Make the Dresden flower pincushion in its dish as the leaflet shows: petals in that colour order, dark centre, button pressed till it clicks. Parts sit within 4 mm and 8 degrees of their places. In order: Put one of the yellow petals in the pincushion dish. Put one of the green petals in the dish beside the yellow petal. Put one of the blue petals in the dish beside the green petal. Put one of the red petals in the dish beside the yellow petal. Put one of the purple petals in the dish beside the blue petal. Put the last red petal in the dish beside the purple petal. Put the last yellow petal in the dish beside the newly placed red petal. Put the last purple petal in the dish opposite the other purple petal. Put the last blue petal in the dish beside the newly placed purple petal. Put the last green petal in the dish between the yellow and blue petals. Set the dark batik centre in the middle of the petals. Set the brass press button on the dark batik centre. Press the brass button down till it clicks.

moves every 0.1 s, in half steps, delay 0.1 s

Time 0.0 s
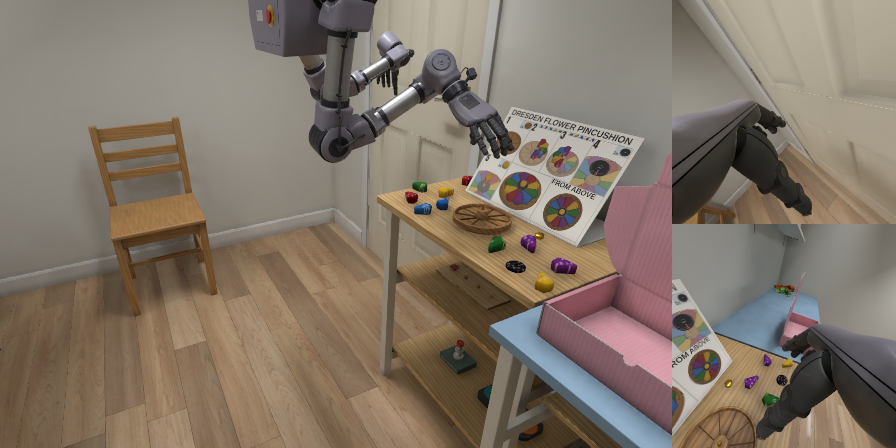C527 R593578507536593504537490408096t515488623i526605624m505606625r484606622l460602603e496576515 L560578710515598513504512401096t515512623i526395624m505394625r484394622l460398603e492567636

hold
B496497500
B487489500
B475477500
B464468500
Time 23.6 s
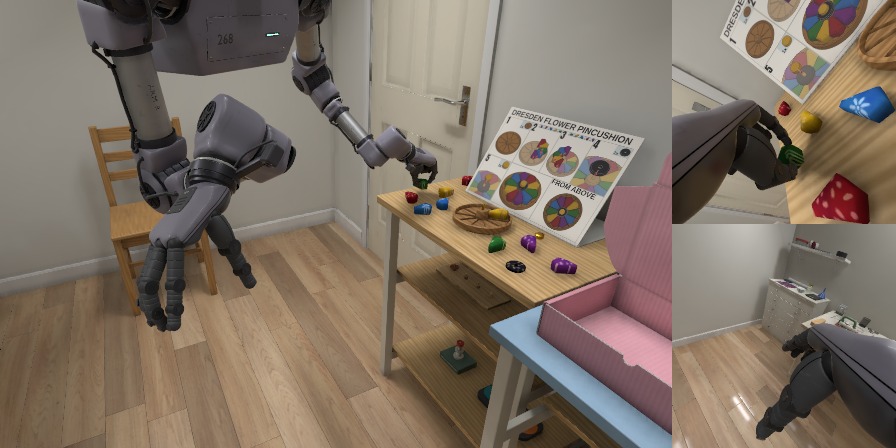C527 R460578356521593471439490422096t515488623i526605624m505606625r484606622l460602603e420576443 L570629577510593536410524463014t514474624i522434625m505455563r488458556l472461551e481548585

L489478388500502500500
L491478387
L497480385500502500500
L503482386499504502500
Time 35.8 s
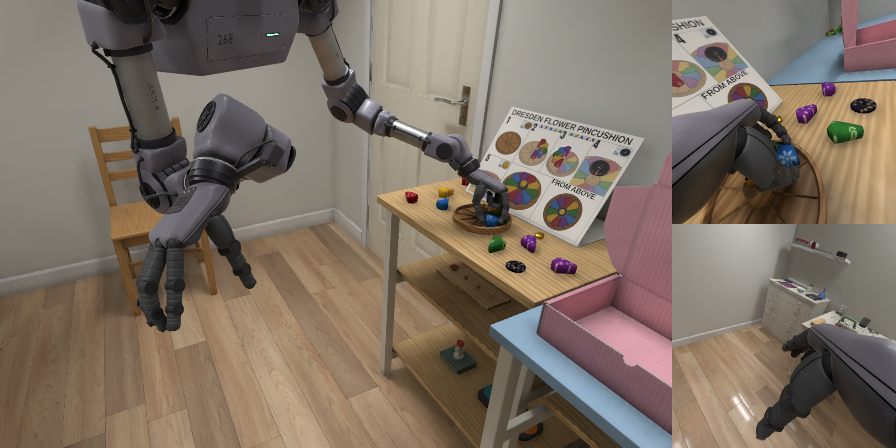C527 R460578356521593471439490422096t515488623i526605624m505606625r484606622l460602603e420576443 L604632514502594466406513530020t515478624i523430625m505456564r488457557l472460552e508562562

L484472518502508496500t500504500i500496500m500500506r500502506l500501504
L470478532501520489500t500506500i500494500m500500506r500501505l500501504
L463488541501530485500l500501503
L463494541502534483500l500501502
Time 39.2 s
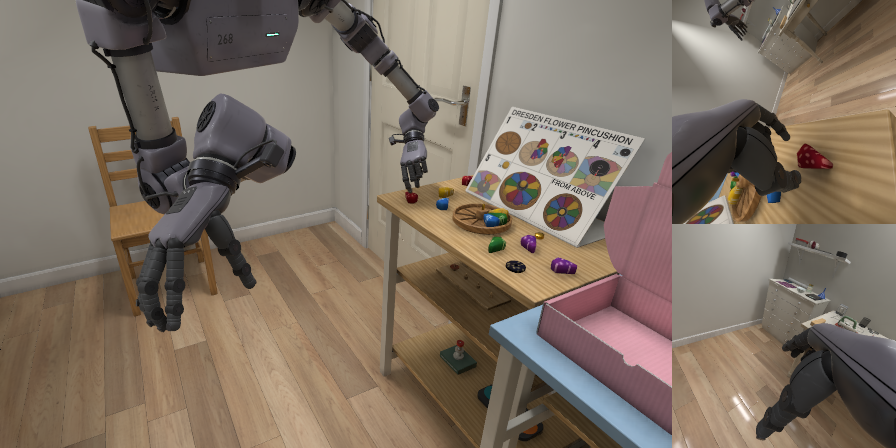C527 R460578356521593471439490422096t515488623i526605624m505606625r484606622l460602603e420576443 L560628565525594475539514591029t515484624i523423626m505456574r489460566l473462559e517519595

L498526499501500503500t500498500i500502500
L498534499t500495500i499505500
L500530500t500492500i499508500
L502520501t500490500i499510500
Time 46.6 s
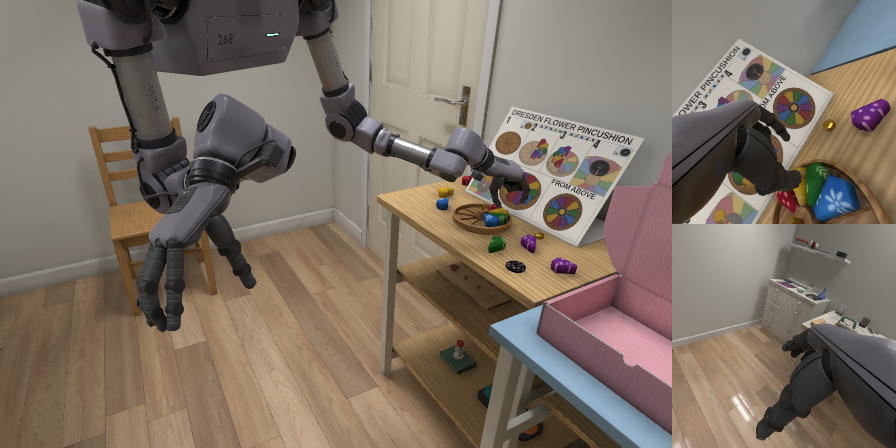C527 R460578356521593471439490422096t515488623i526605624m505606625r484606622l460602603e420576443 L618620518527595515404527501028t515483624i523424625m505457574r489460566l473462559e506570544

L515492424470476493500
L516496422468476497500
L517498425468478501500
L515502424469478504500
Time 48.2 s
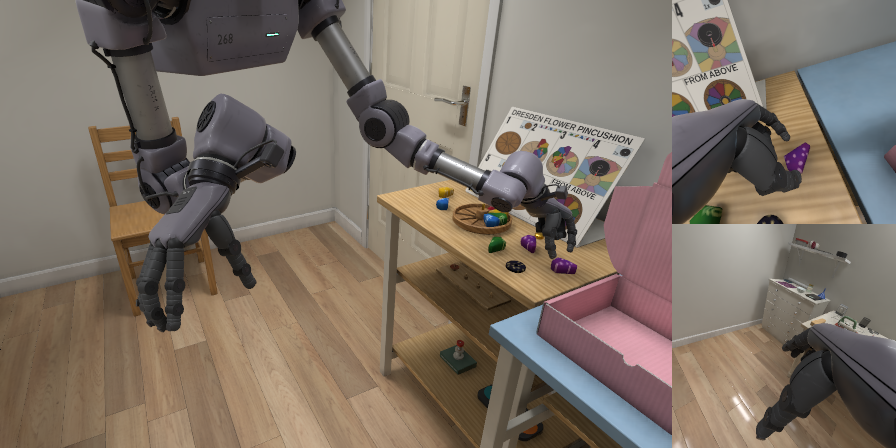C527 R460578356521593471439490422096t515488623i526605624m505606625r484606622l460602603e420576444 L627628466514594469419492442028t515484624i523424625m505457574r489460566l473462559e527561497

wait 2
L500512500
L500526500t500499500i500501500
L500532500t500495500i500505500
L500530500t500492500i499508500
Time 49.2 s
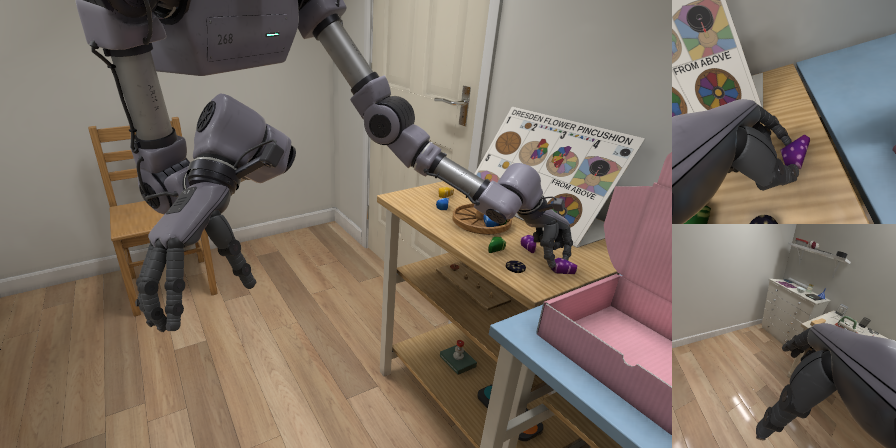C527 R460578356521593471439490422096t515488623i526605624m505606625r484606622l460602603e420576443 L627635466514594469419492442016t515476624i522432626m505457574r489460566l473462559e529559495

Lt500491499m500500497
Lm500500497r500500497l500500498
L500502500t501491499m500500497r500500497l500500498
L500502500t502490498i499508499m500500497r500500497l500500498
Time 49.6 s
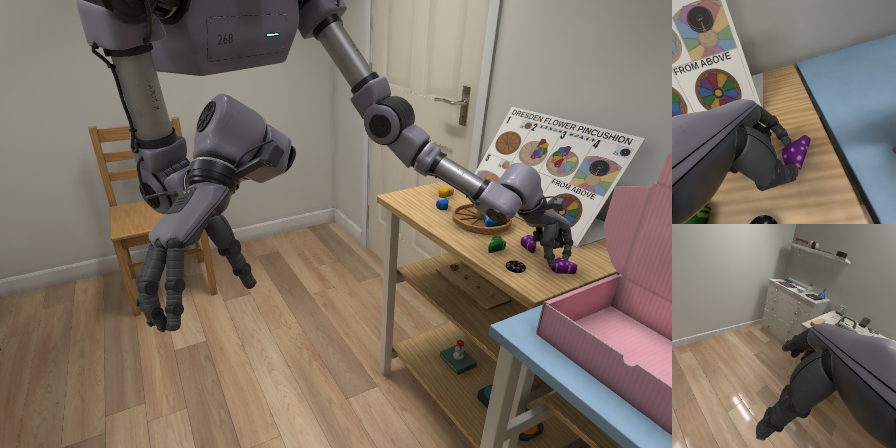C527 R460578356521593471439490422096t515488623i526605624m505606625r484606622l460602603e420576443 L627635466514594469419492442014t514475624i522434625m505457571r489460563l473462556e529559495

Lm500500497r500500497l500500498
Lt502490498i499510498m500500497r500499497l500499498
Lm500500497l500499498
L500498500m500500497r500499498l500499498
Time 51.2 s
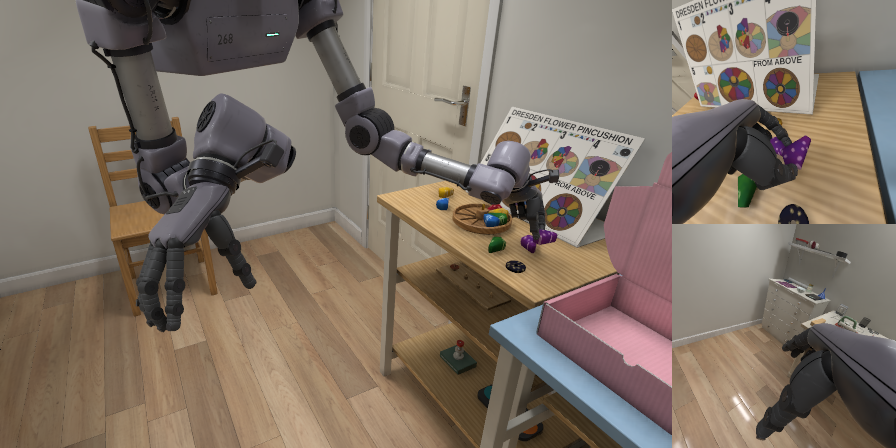C527 R460578356521593471439490422096t515488623i526605624m505606625r484606622l460602603e420576443 L618622479527594477454492412014t514474624i522435625m505456563r488458556l472460551e518567500

L474492536500462500500t504487497i499511497r500499500
L471496539500460500500
L472498540500460500500
L474500536502462501500
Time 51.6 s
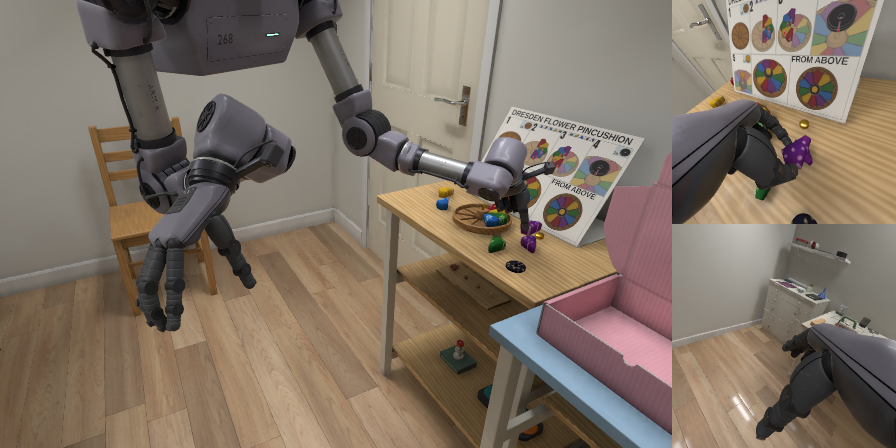C527 R460578356521593471439490422096t515488623i526605624m505606625r484606622l460602603e420576443 L612620487532594486480492402014t515474624i522435625m505456563r488457556l472460551e517568501

L474500536502462501500
L473502538500460500500
L473504538499462502500
L473504538499462502500
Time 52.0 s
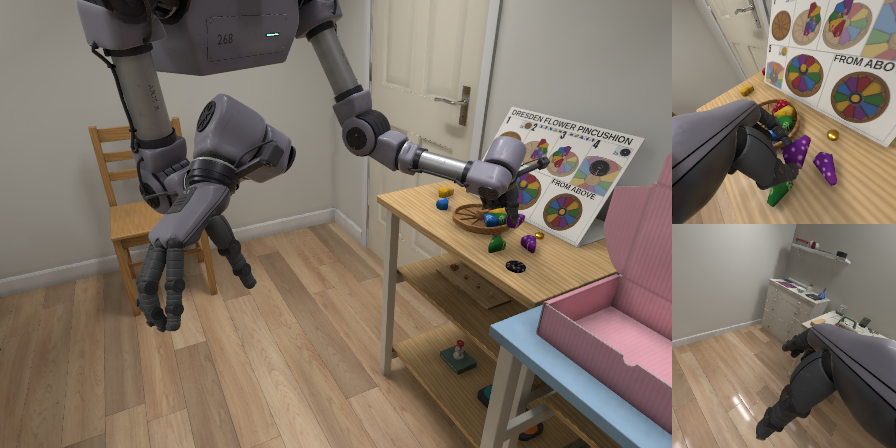C527 R460578356521593471439490422096t515488623i526605624m505606625r484606622l460602603e420576443 L607620495535594495508492401014t515474624i522435625m505456563r488457556l472460551e517568503

L472504535502460501500
L474506536502460501500
L474506536500462500500
L475506539500462500500
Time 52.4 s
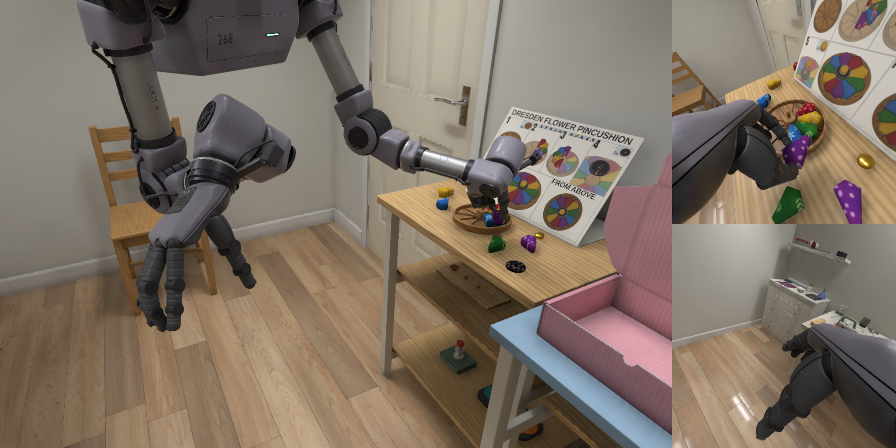C527 R460578356521593471439490422096t515488623i526605624m505606625r484606622l460602603e420576443 L601621503534594505535492407014t515474624i522435625m505456563r488457556l472460551e518568505

L471508539499462502500
L473508538499470502500
L477506535500482500500
L484506521502492501500
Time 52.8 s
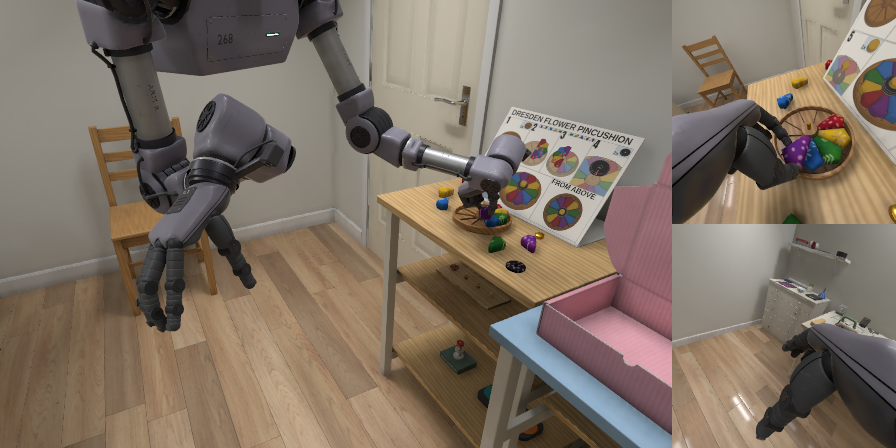C527 R460578356521593471439490422096t515488623i526605624m505606625r484606622l460602603e420576443 L596623511532594513557492418014t515474624i522434625m505456563r488457556l472460551e519568509

hold
hold
Lt501488497
hold
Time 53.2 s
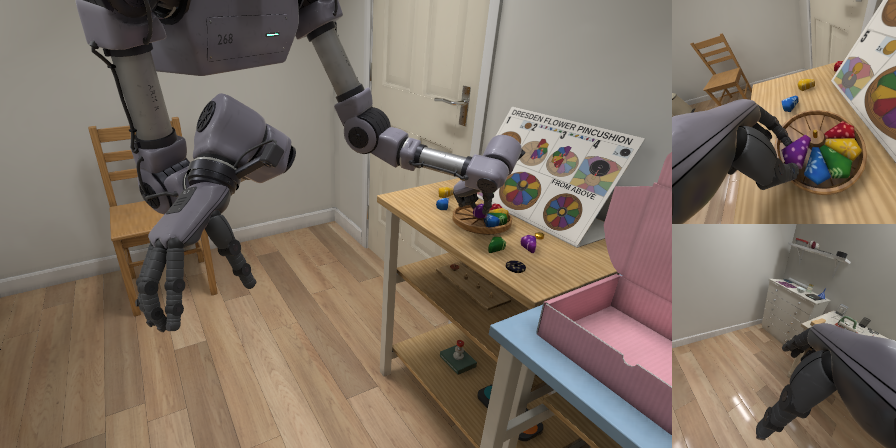C527 R460578356521593471439490422096t515488623i526605624m505606625r484606622l460602603e420576443 L594624514531594515560492420014t515474624i522434625m505456563r488457556l472460551e518569511

hold
L500510500500502500500
L500518500500504500500
L500524500
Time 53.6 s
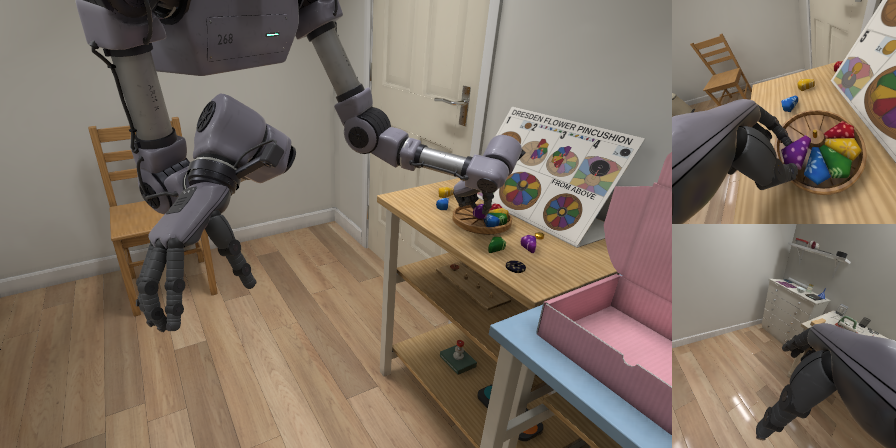C527 R460578356521593471439490422096t515488623i526605624m505606625r484606622l460602603e420576443 L594624514531594514560492420014t514474624i522435625m505456563r488457556l472460551e518569511

L500524500
L500524500
L498522499t502491498i499509498
L500514500t501497499i500503499
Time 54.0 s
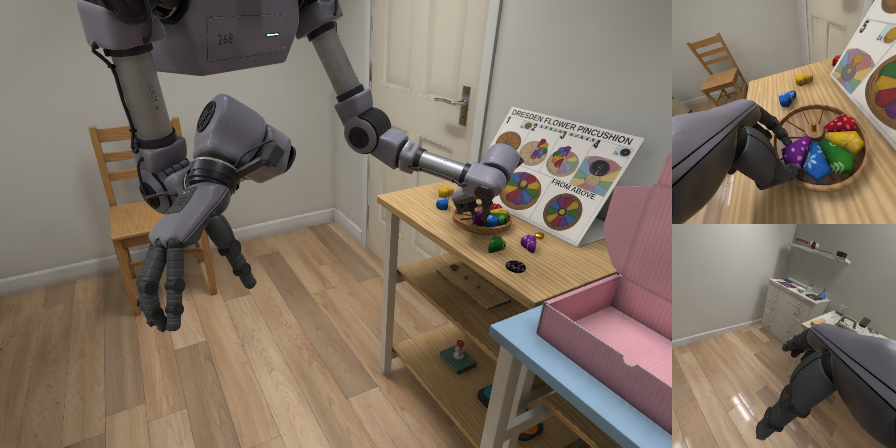C527 R460578356521593471439490422096t515488623i526605624m505606625r484606622l460602603e420576443 L594629514531594514558493419014t514474624i522435625m505456563r488457556l472460551e518569510

L501506498t500501500i500499500
L500502500
L500502500t500501500
Lt500501500i500499500
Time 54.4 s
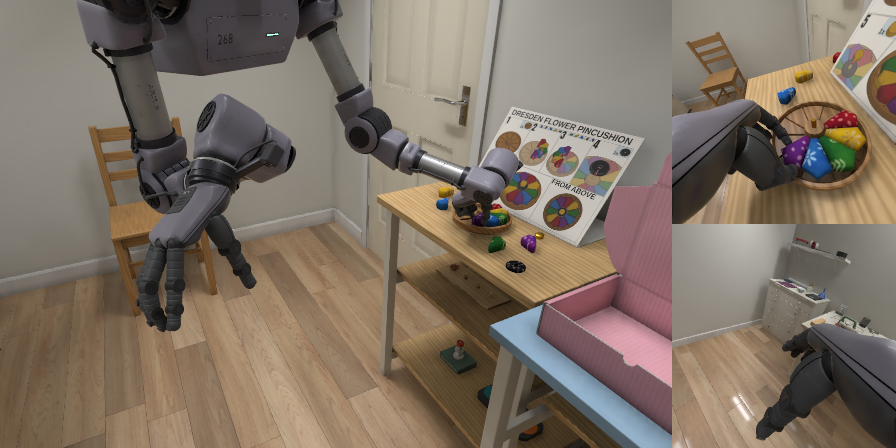C527 R460578356521593471439490422096t515488623i526605624m505606625r484606622l460602603e420576443 L594631514532594514558492419016t514475624i522433626m505456563r488457556l472460551e519569510

Lt500503500i500497500
Lt500504500i500497500
Lt500502500m500500502r500501502l500501501
L500496500t501501500i500499500m500501506r500501505l500501504
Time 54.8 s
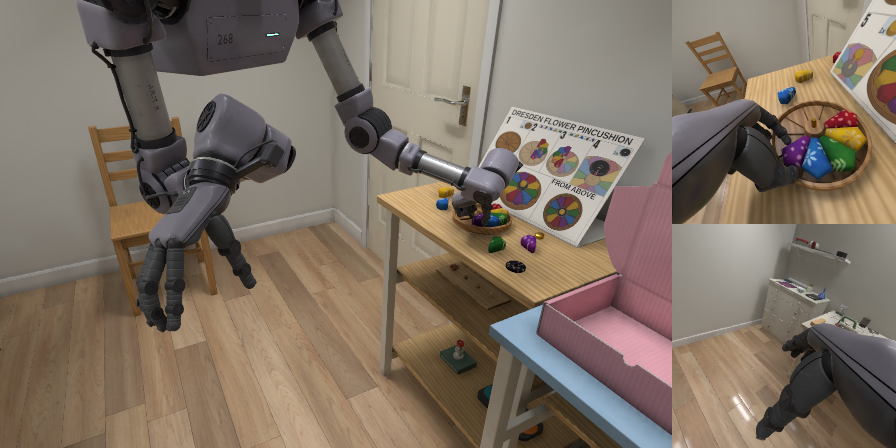C527 R460578356521593471439490422096t515488623i526605624m505606625r484606622l460602603e420576443 L594631514532594514558492419020t514478624i523430626m505456563r488457556l472460551e519569510

L500484504m500502507r500501505l501502505
L498472512500502500500t501501500i500498500m500501507r500501505l500502505
L495468540500508500500t500504500i500495500m500500505r500501505l500501504
L492474571500516500500t500505500m500499503r500502504l500500503
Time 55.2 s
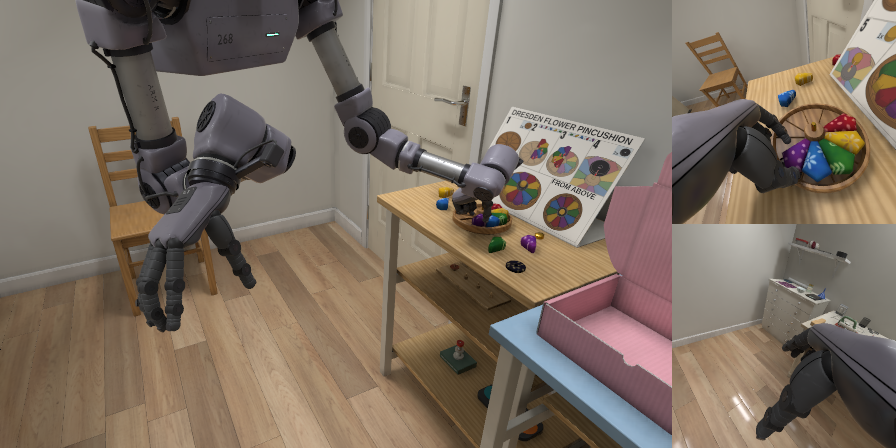C527 R460578356521593471439490422096t515488623i526605624m505606625r484606622l460602603e420576443 L594628515532594514558492419021t515479624i523429626m505457571r488458561l473462556e518569511

L493484596500524500500i500497500l500500502
L495490604500532500500
L499494610501536498500i500499500m500500501r500500501
L505496611501536498500
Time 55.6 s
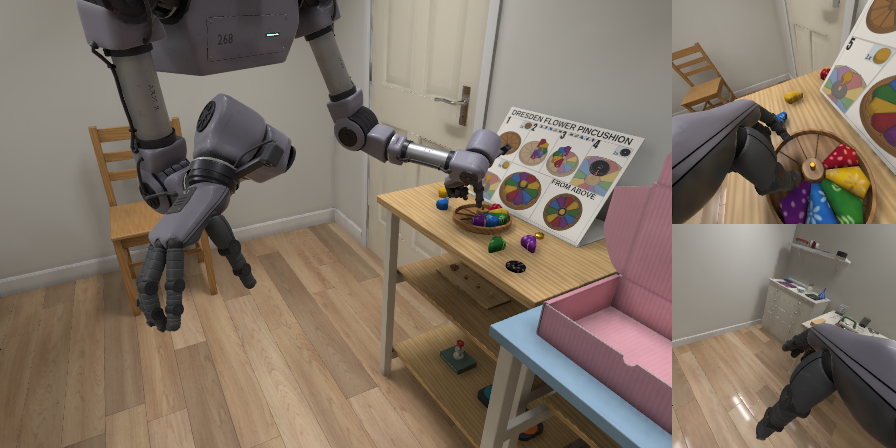C527 R460578356521593471439490422096t515488623i526605624m505606625r484606622l460602603e420576443 L593624532533594508545492411028t515483624i523424626m505457574r489460565l473462559e511572530

L510498609499536497500
L517498610499536497500
L518500611499536497500
L523502607499536497500
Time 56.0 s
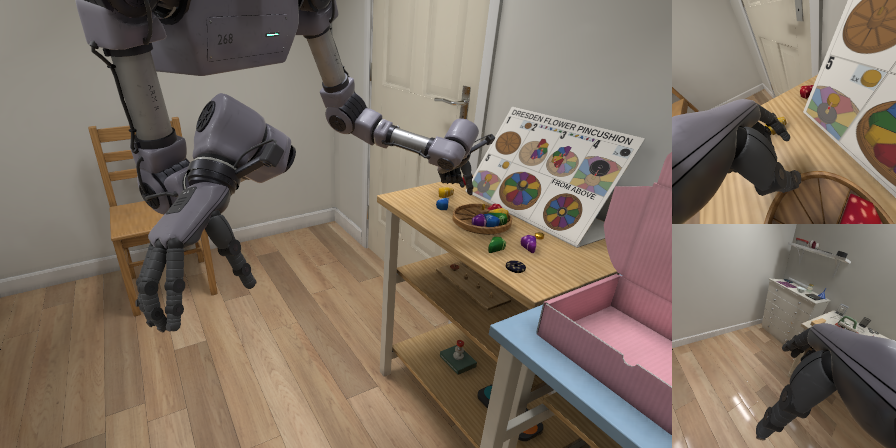C527 R460578356521593471439490422096t515488623i526605624m505606625r484606622l460602603e420576443 L595624554536593499520492402029t515484624i523424626m505457574r489460566l473463559e506566556

L526506606499536497500
L529508608499536497500
L532510607499536497500
L532510603500534496500
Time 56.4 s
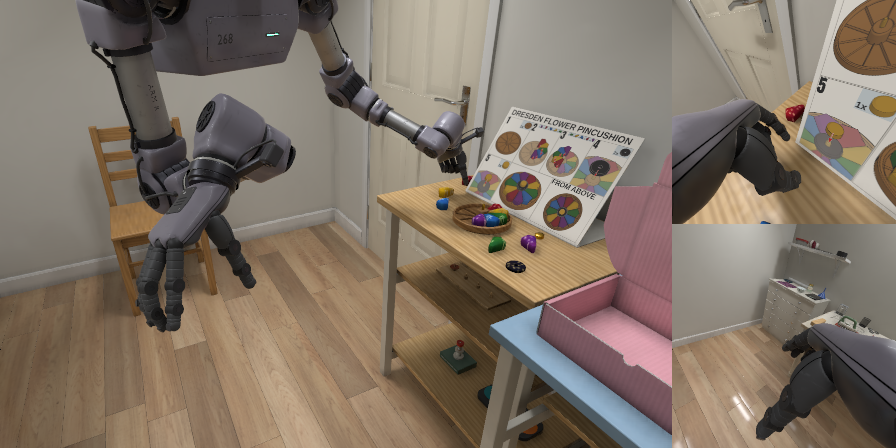C527 R460578356521593471439490422096t515488623i526605624m505606625r484606622l460602603e420576443 L601625576536593489494491401029t515484624i523424626m505457574r489460566l473463559e507552576

L532512598500532496500
L531512588499526497500
L525510569499518497500
L516506547
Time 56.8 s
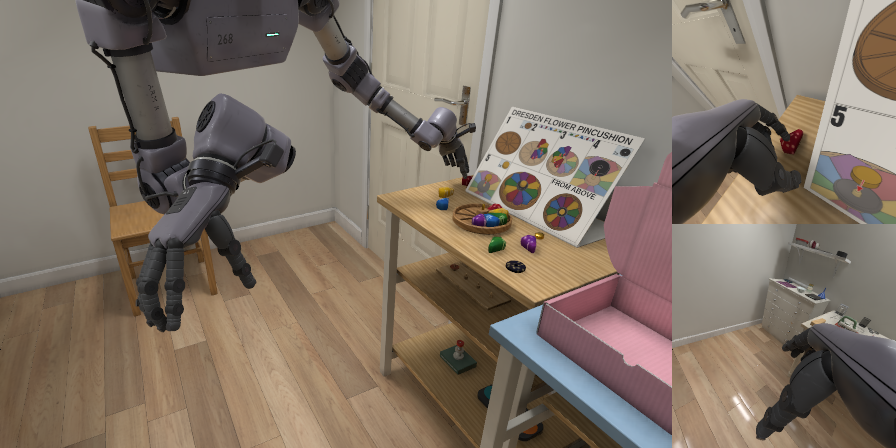C527 R460578356521593471439490422096t515488623i526605624m505606625r484606622l460602603e420576443 L608627595534592481472491404029t515484624i523424626m505457574r489460566l473463559e510544582

L507506526
hold
L500502500
hold
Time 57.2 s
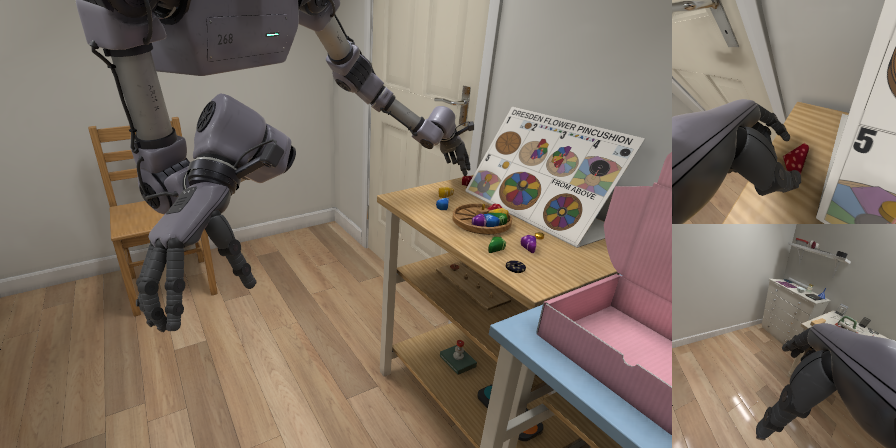C527 R460578356521593471439490422096t515488623i526605624m505606625r484606622l460602603e420576443 L610628602535592479468491406029t515484624i523424626m505457574r489460566l473463559e512545581

hold
hold
L500514500
L500526500502500501500t501498500i500502500
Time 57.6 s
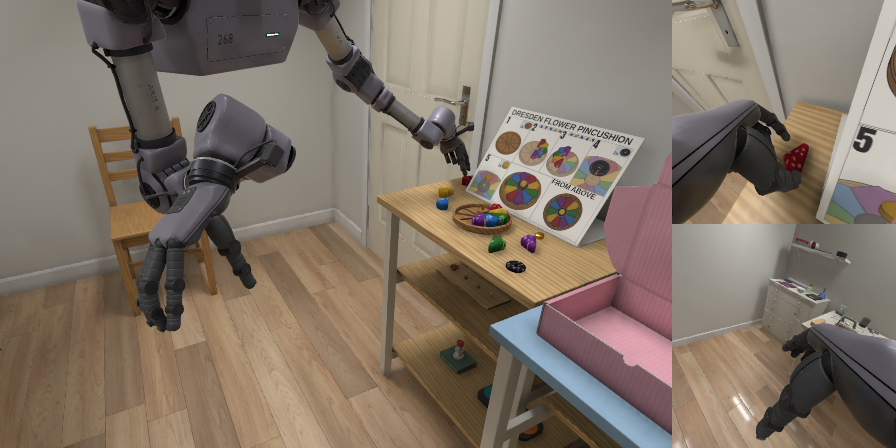C527 R460578356521593471439490422096t515488623i526605624m505606625r484606622l460602603e420576443 L610628601535592480469491405029t515484624i523424626m505457574r489460566l473463559e512545581

L499534497t500495500i499506500
L501530498t500491500i499509500
L500518500t500490500i499510500
L500508500t500491500i499506500
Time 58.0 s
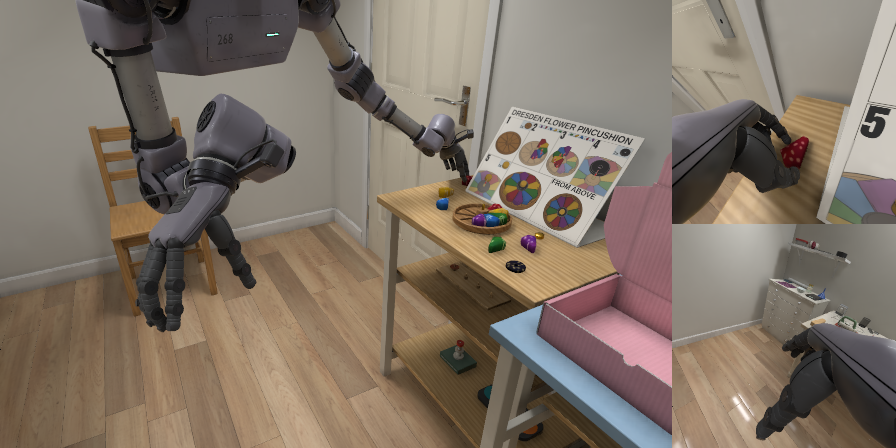C527 R460578356521593471439490422096t515488623i526605624m505606625r484606622l460602603e420576443 L610634601534592480469491405018t515477624i522431626m505457574r489460566l473463559e513550576

Lt500501500i500502499
Lt501498499i500506498m500500499r500500499
Lt501493498i499510497m500500497r500500497l500500498
Lt501489497i499511497
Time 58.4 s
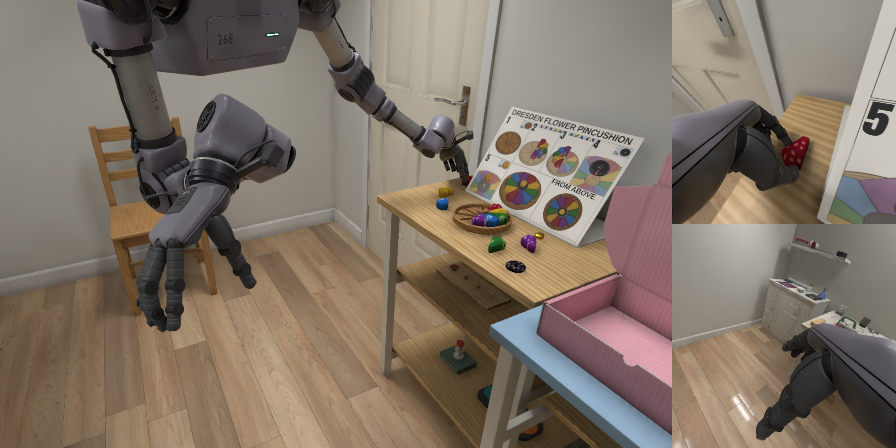C527 R460578356521593471439490422096t515488623i526605624m505606625r484606622l460602603e420576443 L610635601534592480469491405016t515476624i522434625m505457574r489460566l473463559e513551575

Lm500500497r500500497l500500497
Lt501489498m500500497r500500497
Li499511497m500500497r500500497l500500498
Lm500500497r500500497l500500498
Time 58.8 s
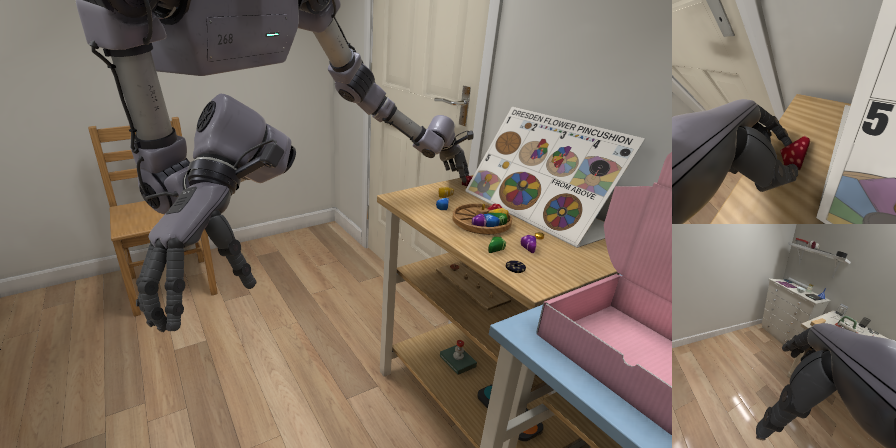C527 R460578356521593471439490422096t515488623i526605624m505606625r484606622l460602603e420576443 L610635601534592480469491405014t514475624i522435625m505456570r489460561l473462556e513551575

Lm500500497r500499497l500500498
L500500500
L500494500i499510497m500500497r500499498l500499498
L500480500
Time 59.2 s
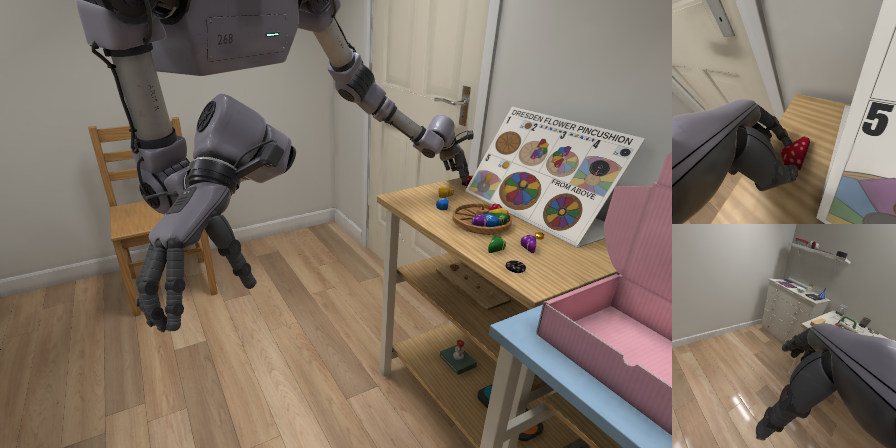C527 R460578356521593471439490422096t515488623i526605624m505606625r484606622l460602603e420576443 L610635601534592480469491405014t514475624i522435625m505456566r488459558l473462554e513551575

L498462499
L491444486505496498500t503489497m500499498r500499499l500499499
L480430469509492496500
L465430446514490494500
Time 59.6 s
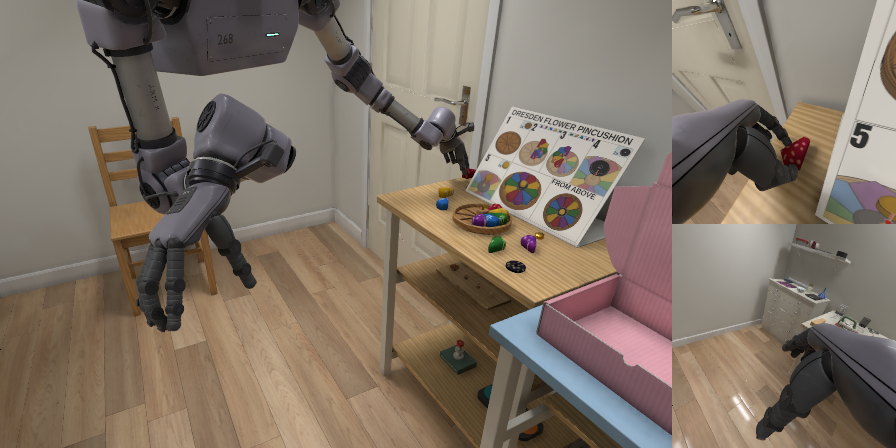C527 R460578356521593471439490422096t515488623i526605624m505606625r484606622l460602603e420576443 L609626600536592483471494405015t514475624i522435625m505456563r488458557l473461552e511545581

L454436428515488492500r500499499l500499499
L449446417515486492500
L448452414514486491500
L450458410511486492500
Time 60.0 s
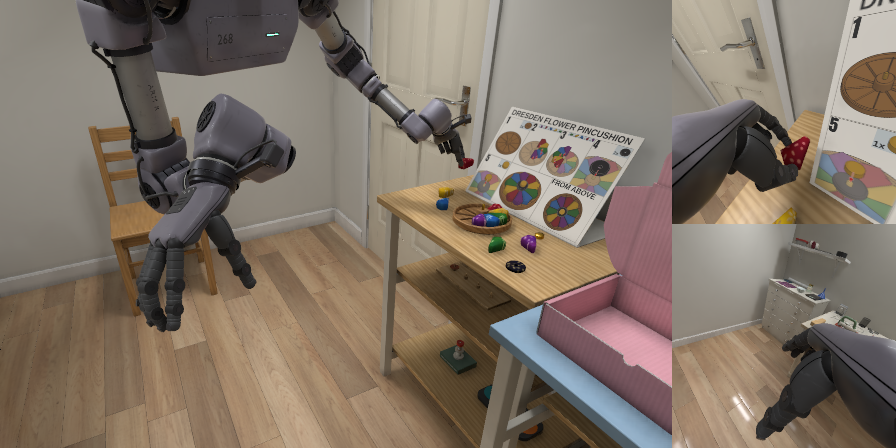C527 R460578356521593471439490422096t515488623i526605624m505606625r484606622l460602603e420576443 L599613586542591497479506402015t514475624i522435625m505455563r488457556l472460551e506536590

L450464406507488495500
L454472402504488497500
L460480400501488498500
L465488394496490498500
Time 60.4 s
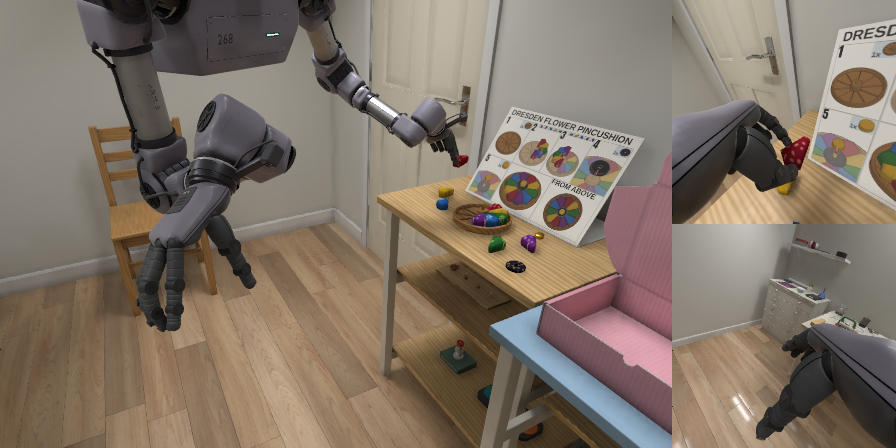C527 R460578356521593471439490422096t515488623i526605624m505606625r484606622l460602603e420576443 L590606568545589505488511401015t514475624i522435625m505455563r488457556l472460551e499546585

L471498392494492499500
L481512395490492502500
L491528396487492504500
L504544403486492506500
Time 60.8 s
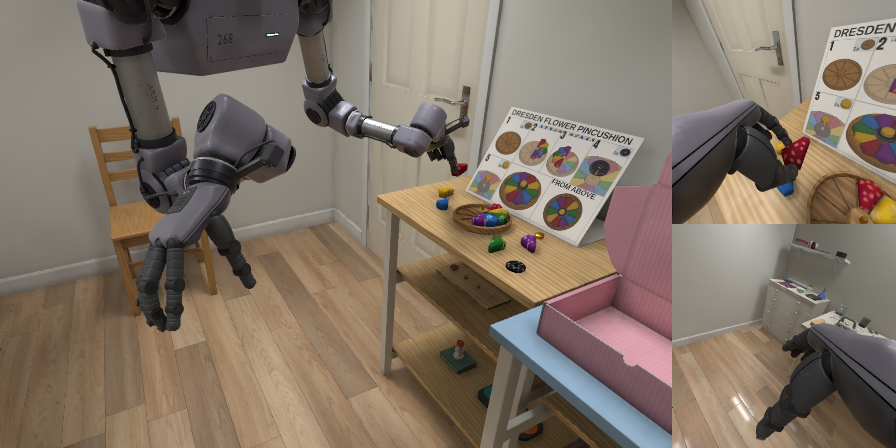C527 R460578356521593471439489422096t515488623i526605624m505606625r484606622l460602603e420576444 L584607546544590503494506400015t514475624i522435625m505455563r488457556l472460551e491565564

L511554411483494507500
L516558418483494507500
L517556432484496505500
L517546450489498503500
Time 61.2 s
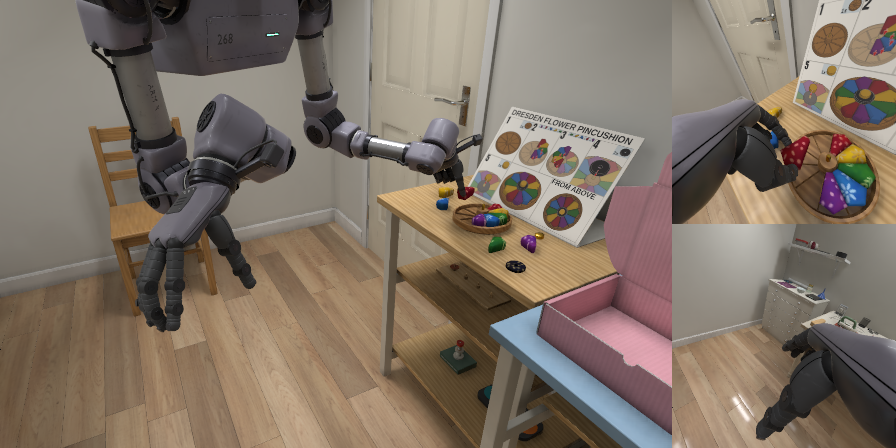C527 R460578356521593471439489422096t515488623i526605624m505606625r484606622l460602603e420576444 L586617528540592495499495400015t514475624i522435625m505455563r488457556l472460551e492574541

L511534465
L507518483
hold
hold
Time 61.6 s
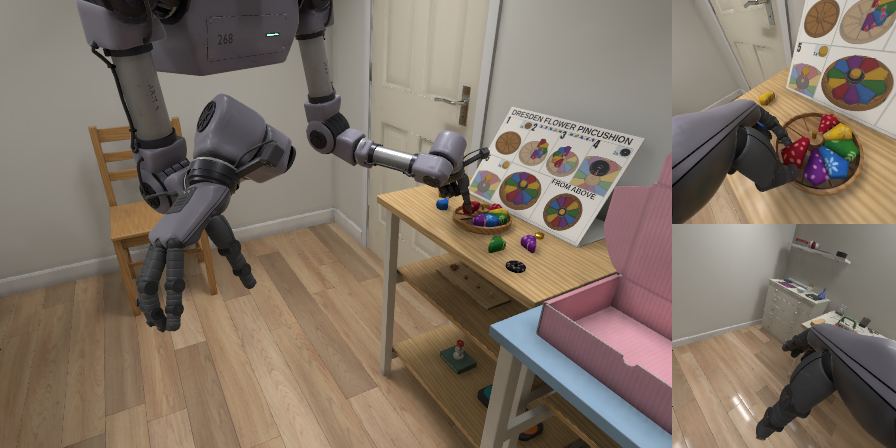C527 R460578356521593471439490422096t515488623i526605624m505606625r484606622l460602603e420576444 L588624522539592492500492400015t514475624i522435625m505455563r488457556l472460551e494575532

L500500500
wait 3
L500508500500498500500
L501518498
L501524498500498500500
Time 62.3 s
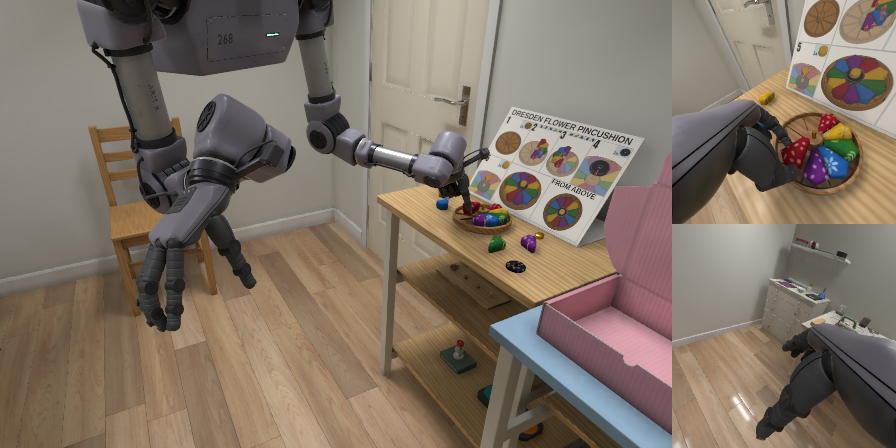C527 R460578356521593471439490422096t515488623i526605624m505606625r484606622l460602603e420576443 L588624522539592492500491400015t514475624i522435625m505455563r488457556l472460551e494575532

L500526500
L500524500
L500522500t502492498i499508498
L500514500t501497500i500503500
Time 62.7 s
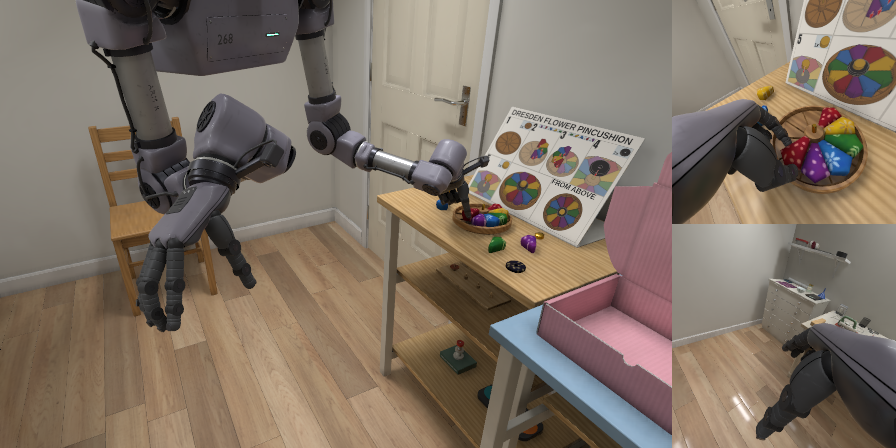C527 R460578356521593471439490422096t515488623i526605624m505606625r484606622l460602603e420576443 L588629522539592493501492400015t514475624i522435625m505455563r488457556l472460551e495576531

Lt500501500i500499500
L500502500
Li500499500
Lt500501500i500499500
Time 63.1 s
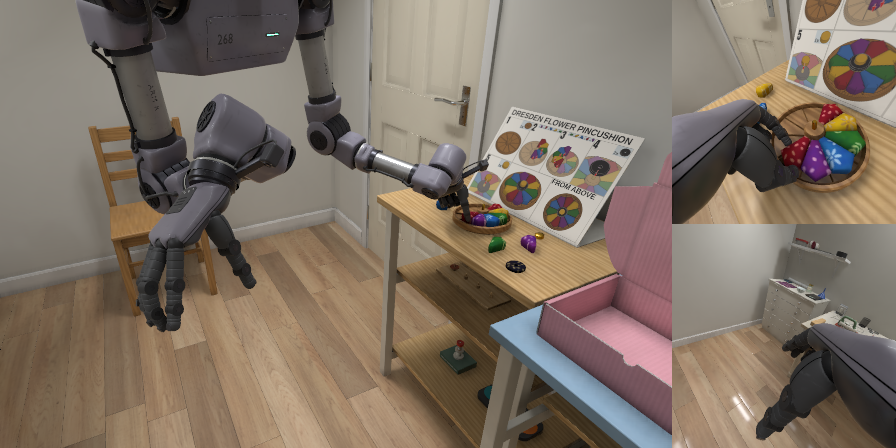C527 R460578356521593471439490422096t515488623i526605624m505606625r484606622l460602603e420576443 L588631522539592493501492400017t514477624i522433626m505455563r488457556l472460551e495576530

Lt500502500i500498500
L500498500
L499484502i500498500m500500501r500501501l500500501
L499470511i500498500m500501505r500501505l500501504
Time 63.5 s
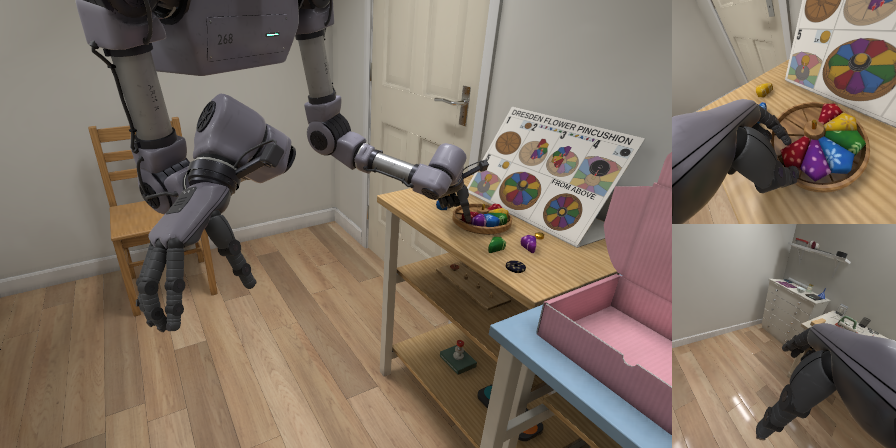C527 R460578356521593471439490422096t515488623i526605624m505606625r484606622l460602603e420576443 L588631521539592493501491400020t514478624i522431626m505455563r488457556l472460551e495576530

L498468538500502500500t501504500i501494500m500502507r500503506l501502505
L496472568500506500500t501505500i501494500m500501507r500502507l501502506
L492482593501508503500m500500506r500501505
L490488601501510503500r500500504l500500503
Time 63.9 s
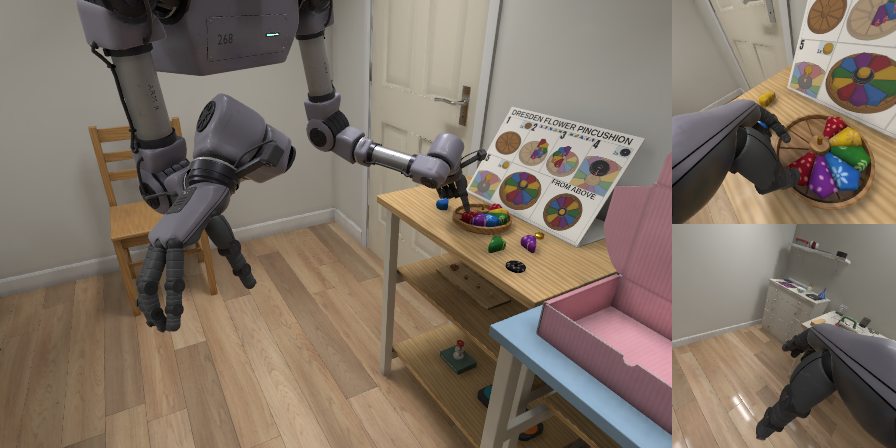C527 R460578355521593471439490422096t515488623i526605624m505606625r484606622l460602603e420576443 L588625528539592492499491400025t515481624i523426626m505457570r489460562l473462556e494574539

L490494605499510502500
L490498610500510500500m500500501l500500501
L491504608500510500500
L493510605500510500500
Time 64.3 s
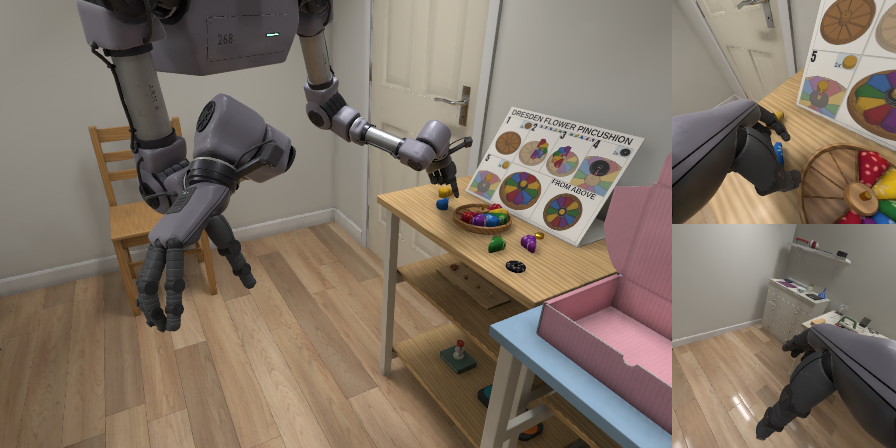C527 R460578356521593471439490422096t515488623i526605624m505606625r484606622l460602603e420576443 L586624550537592489493491401028t515483624i523424626m505457573r489460566l473462559e493564564

L492514597501510503500
L493514587501508503500
L493514569500506500500
L496510547
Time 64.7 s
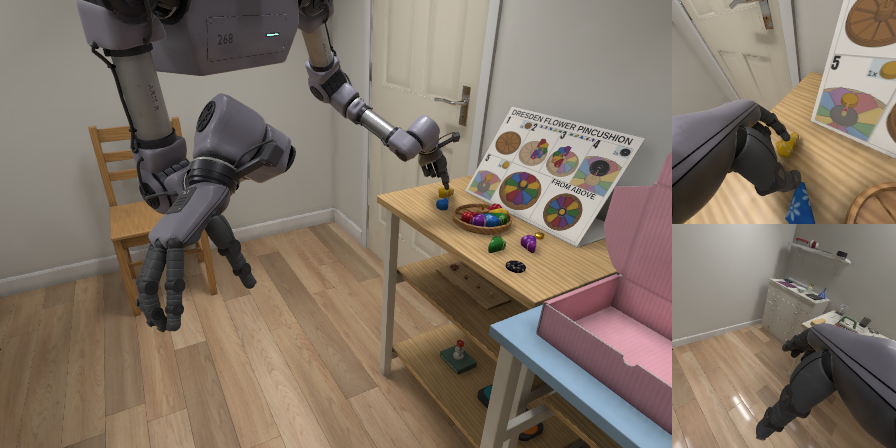C527 R460578356521593471439490422096t515488623i526605624m505606625r484606622l460602603e420576443 L585627569536593487486492401028t515483624i523424626m505457574r489460566l473462559e494550582

L497508523
hold
hold
L500500500
